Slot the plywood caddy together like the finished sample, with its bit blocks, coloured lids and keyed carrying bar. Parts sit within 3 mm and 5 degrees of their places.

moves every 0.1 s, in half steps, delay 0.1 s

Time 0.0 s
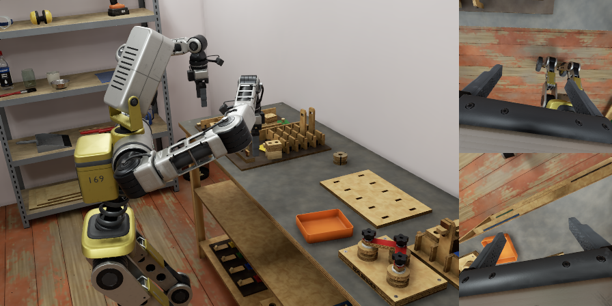C524 R508664617500600500479500598110e495623547 L463645689500600500521500402110e395603708

hold
R500494500 L500494500
R500482500e500482500 L500480500e500482500
R500464500e500464500 L500464500e500464500
R500452500e500454500 L500452500e500454500
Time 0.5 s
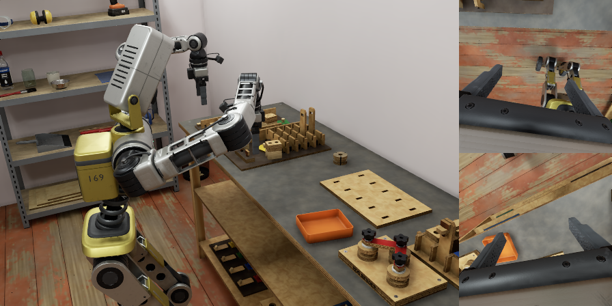C524 R508662617500600500479500598110e495621547 L463642689500600500521500402110e395601708

R500450500e498454502 L500450500e500454498
R500454500e500456502 L500454500e500456498
R500462500e500460500 L500464500e500460502
R500478500e502470498 L500478500e500470504
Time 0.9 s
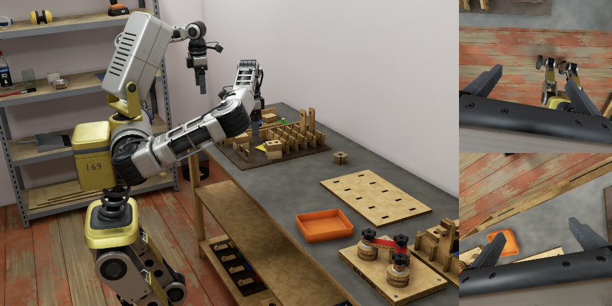C524 R508652617500600500479500598110e495611547 L463632689500600500521500402110e395592708

hold
hold
hold
hold
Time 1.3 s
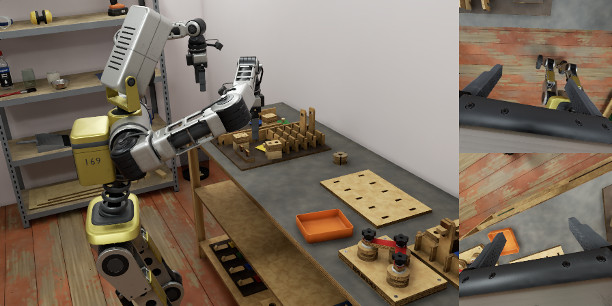C524 R508650617500600500479500598110e495608547 L463630689500600500522500402110e395588709

hold
B500500502
L500500500 B502500507
B504500514
B506500522
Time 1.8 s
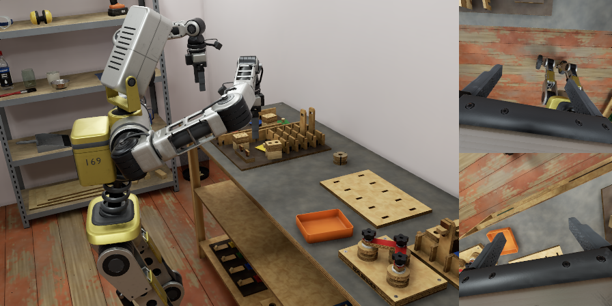C524 R508650617500600500478500598110e496608548 L462630689500600500522500403110e394588708

R500500502 B508500530
L498500502 B510500538
B512501545
B514501551
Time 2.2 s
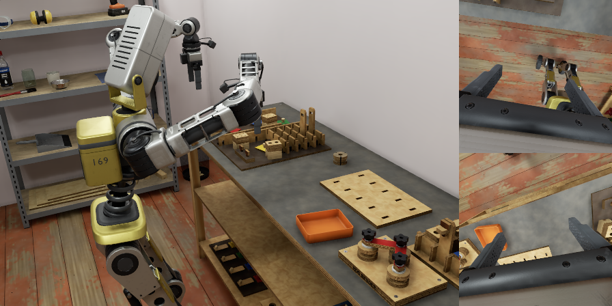C524 R509649629500600500468500595110e503608557 L456630696500600500532500405110e387588708

R500500502 B516501557
L500500500 B517501563
B518501568
B519501573
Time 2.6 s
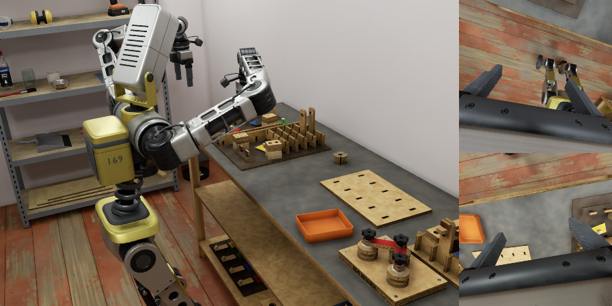C524 R508650650500600500452500588110e514608576 L444630706500600500548500412110e375588706

B520501576
B521502579
L498500500 B522502582
R498500502 B522502584
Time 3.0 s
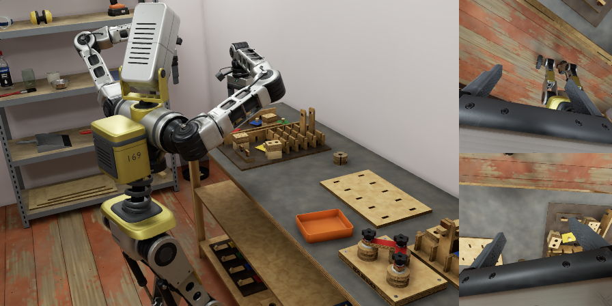C524 R502650672500600500435500576110e523608604 L428630714500600500565500424110e359588700

B522502584
B523502584
B523501584
B522501583
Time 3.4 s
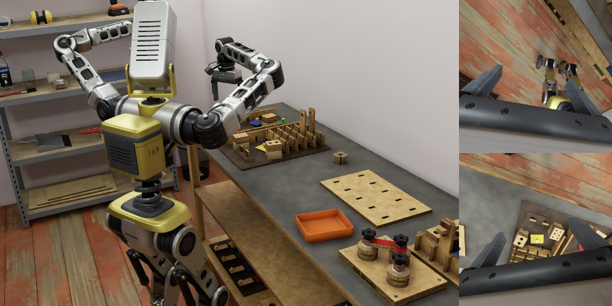C524 R486649701500600500417500555110e526608638 L403630721500600500584500445110e342588689

B521502581
B521502578
R500500500 B520501575
B519501571
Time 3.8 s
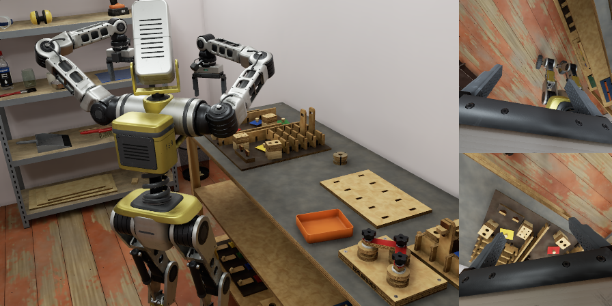C524 R469649719500600500407500536110e520608670 L384630721500600500593500464110e330588675

B517501566
L500500500 B516501561
B515501555
B513501548
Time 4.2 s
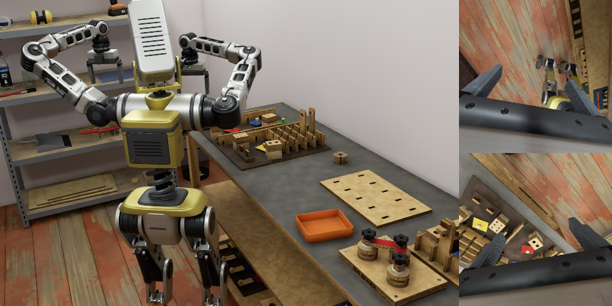C524 R448650733500600500401500515110e511608694 L365630717500600500599500485110e323588661

R502500500 B511500542
B509500535
B507500528
L502500502 B505500520
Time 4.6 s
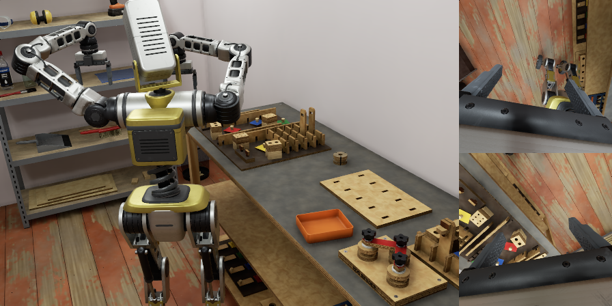C524 R436650739500600500400500503110e502608709 L355630713500600500600500497110e320588652

B503500512
R502500500
hold
hold
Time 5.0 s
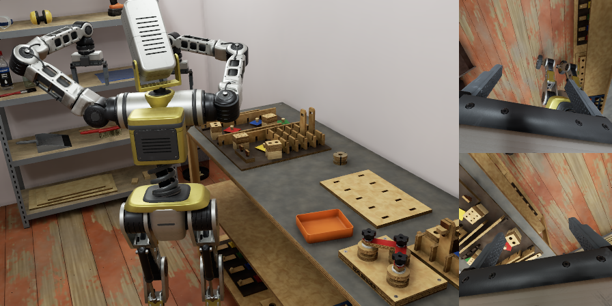C524 R433650740500600500400500500110e499608713 L353630712500600500600500500110e319588649

hold
R504500500500502500460
R520502501500512500460
R544504502500526500460
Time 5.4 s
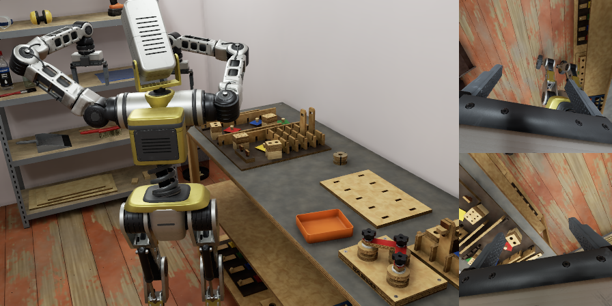C524 R434650740500600500400500502096e499608713 L353630712500600500600500500110e319588649

R576506506500544500460
R602506510500558500460
R616508510500566500484e592502465
R620508509500570500500
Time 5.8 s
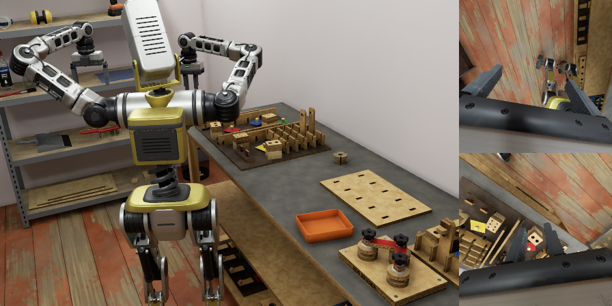C524 R451651742500600500407500536025e512609710 L353630712500600500600500500110e319588649

R622508509500570500500
R622510509498570498500
R622510509498570498500
R620508509500572500500e563512449
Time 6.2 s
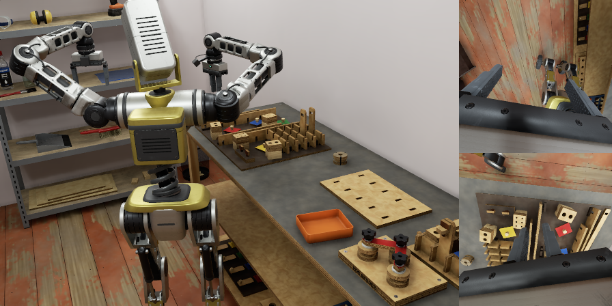C524 R474653743500600500432500574025e531611700 L353630712500600500600500500110e319588649

R622508509500572500500e557510447
R622508509500570500500
R622510509500570498500
R622508511500570498500
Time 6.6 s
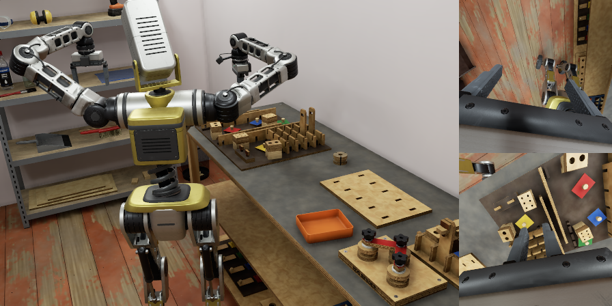C524 R504655746499600500486500599025e543614689 L353630712500600500600500500110e319588649

R620508511500570500500
R620510509500570500500
R622510509500570498500e517506475
R622510509500570498500
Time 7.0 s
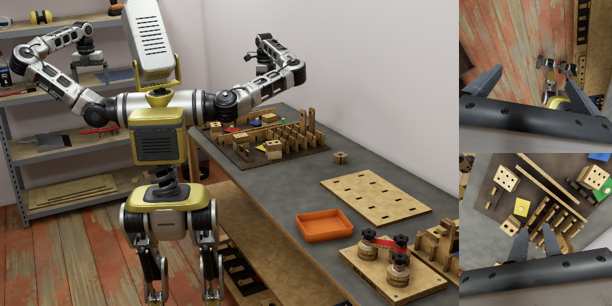C524 R530657748499600500537501593025e550619681 L353630712500600500600500500110e319588649

R620508511500570498500
R618514508500568498500
R610520510500564498500
R598526509500556498500
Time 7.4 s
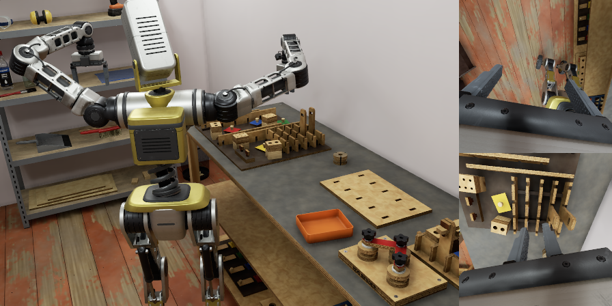C524 R552659749500600500575501567025e552620679 L353630712500600500600500500110e319588649

R566530508500538498500
R534530504502520498500
R510520503
hold
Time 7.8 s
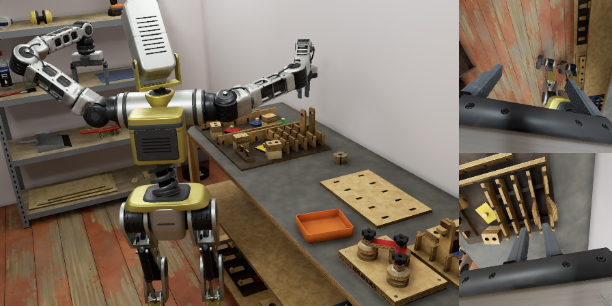C524 R568666750500600500591500540025e551622681 L353630712500600500600500500110e319588649

R498500502500500500500
hold
hold
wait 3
Re500508500
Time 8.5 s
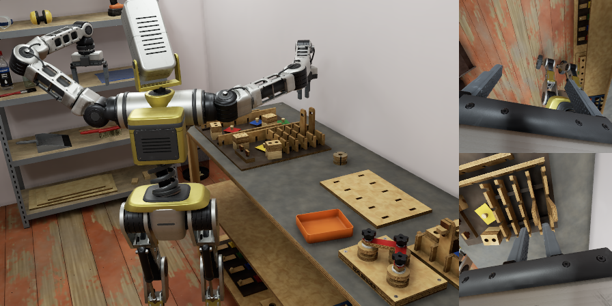C524 R567666751500600500592500540025e551623681 L353630712500600500600500500110e319588649

hold
hold
hold
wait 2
R502500502500498500500
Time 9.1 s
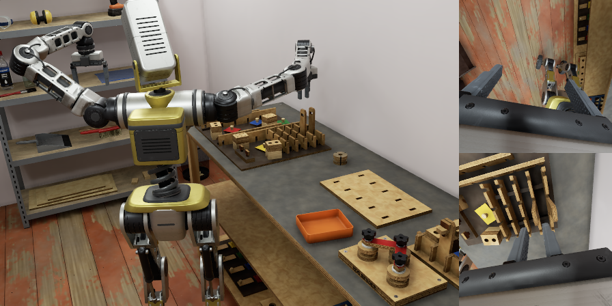C524 R567666751500600500591500540025e551624681 L353630712500600500600500500110e319588649

R502502502502494500500
R502504502502492500500
R504506504504488498500
R504508506506484498500
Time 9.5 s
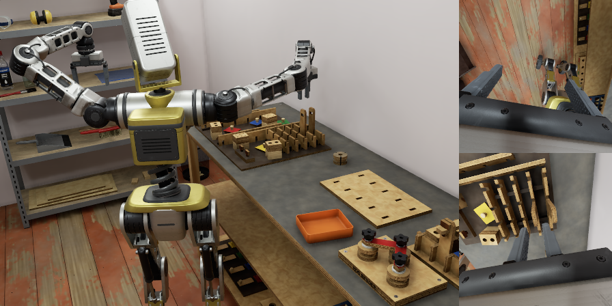C524 R568666751500600501590500544025e551624681 L353630712500600500600500500110e319588649

R506508506506482498500
R508510508506478496500
R507512510508474494500
R507512510510470495500
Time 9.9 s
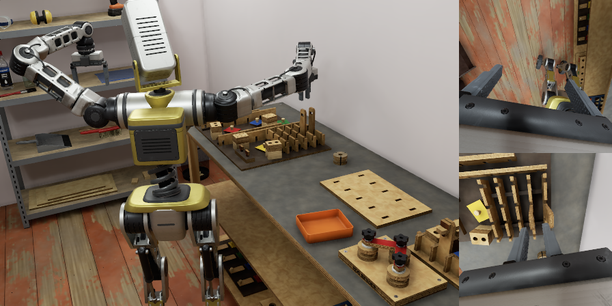C524 R569668753502600505583496555025e552625680 L353630712500600500600500500110e319588649

R509512513510466495500
R509512515510464493500
R509514515513462491500
R509514515515458489500
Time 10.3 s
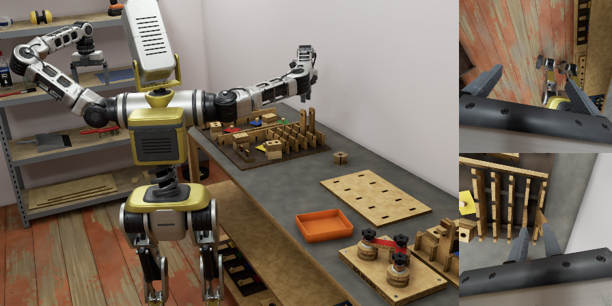C524 R571671755504599513567487573025e554627678 L353630712500600500600500500110e319588649

R509514515515454487500
R509512515515452485500
R507512516515450483500
R507510516515448481500
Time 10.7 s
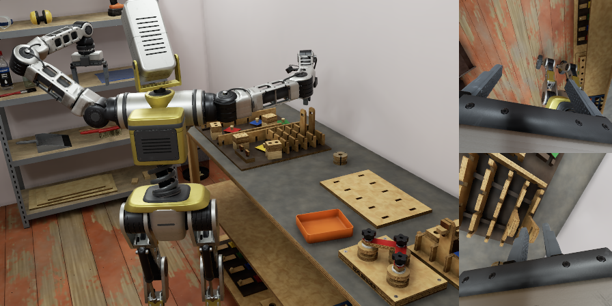C524 R573674758507596526538474589025e556629674 L353630712500600500600500500110e319588649

R507508516515446477500
R507506516515442475500
R505506516516442471500
R503504516518440469500
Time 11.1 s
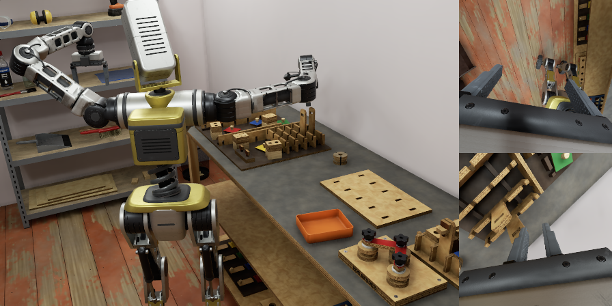C524 R574675762509591540495461592025e558632669 L353630712500600500600500500110e319588649

R503500514518440465500
R501496512518440461500
R497492512518438457500
R495490512518438455500
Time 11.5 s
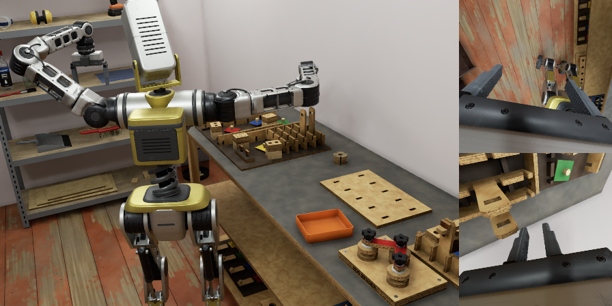C524 R575676765510582556446457573025e560634663 L353630712500600500600500500110e319588649

R495488510519440451500
R494486508521442447500
R494482504523444441500
R504484498524446433500
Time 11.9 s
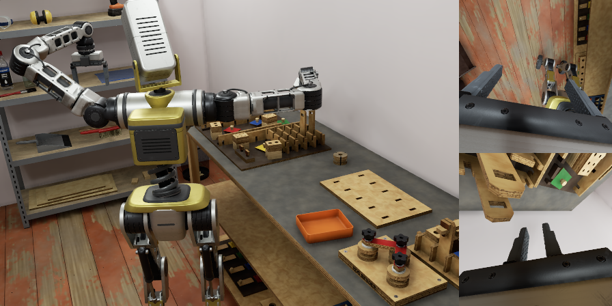C524 R574673767510569571409477535025e561635656 L353630712500600500600500500110e319588649

R525488491524450419500
R535494486527454407500
R518494495527456411500
R485494521524462431500
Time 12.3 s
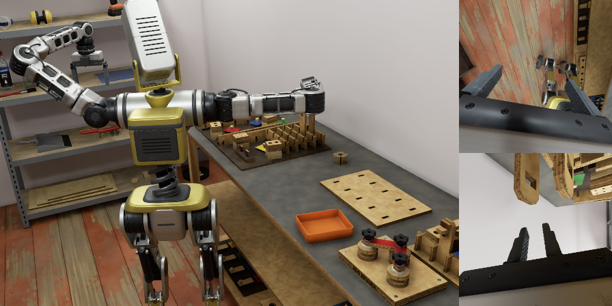C524 R578670766514547587405530499025e562636647 L353630712500600500600500500110e319588649

R452496543521466451500
R427488552520462461500
R411454547528452457500
R398414534539444450500
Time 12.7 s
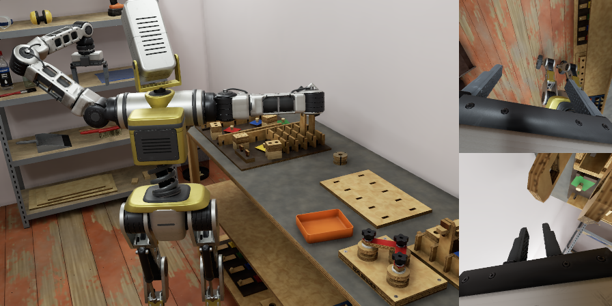C524 R569669773504528596428568483025e562637650 L353630712500600500600500500110e319588649

R387396516543438444500
R378406495543436442500
R379428479539436442500
R384452464533436442500
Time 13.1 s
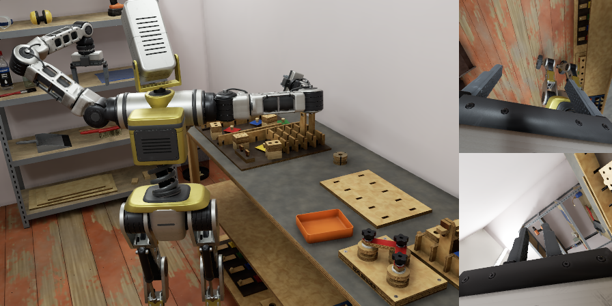C524 R545650777467504594469594485025e562637654 L353630712500600500600500500110e319588649

R394474452529438440500
R409496445523442439500
R425514442519444441500e497504512 Le500498500
R443530441513448441500
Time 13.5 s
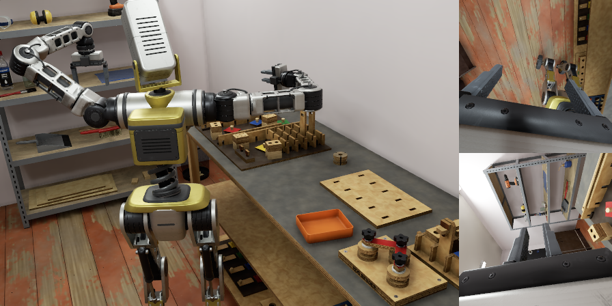C524 R523644767431509571516599503025e561636656 L353630712500600500600500500110e319588649

R463544442507452440500
R483544445505456440500
R501550448501460442500
R517550451499464444500
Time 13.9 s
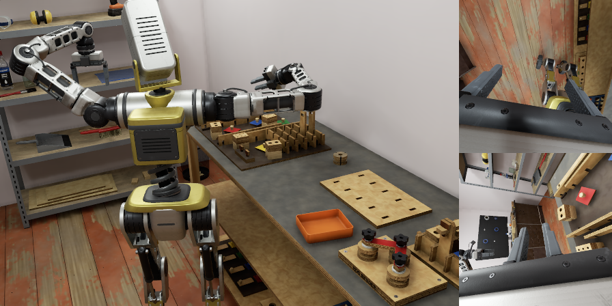C524 R514652755420539545552582523025e561636658 L353630712500600500600500500110e319588649

R530546456495468446500
R540542462493474448500
R548536467493478450500
R554528469491482451500
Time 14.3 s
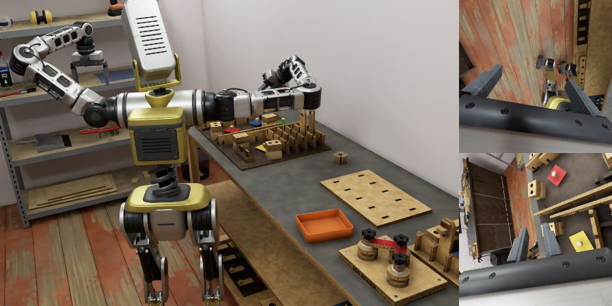C524 R520661745433570526574557536025e561635660 L353630712500600500600500500110e319588649

R558520471490486455500e500502508
R558514473490490457500e498504508 Le500504500
R557510475488492461500
R555504479488494465500
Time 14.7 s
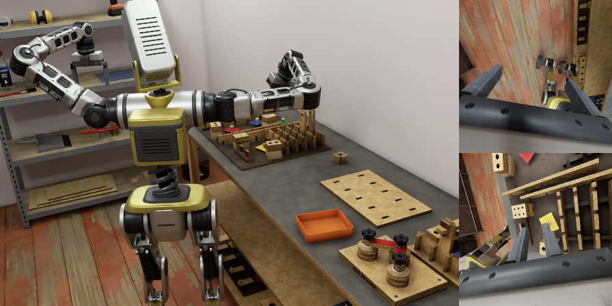C524 R532666739459590515585532542025e560635661 L353630712500600500600500500110e319588649

R551500481490498467500
R547496481492500471500
R543494482491500473500
R539492484491500477500
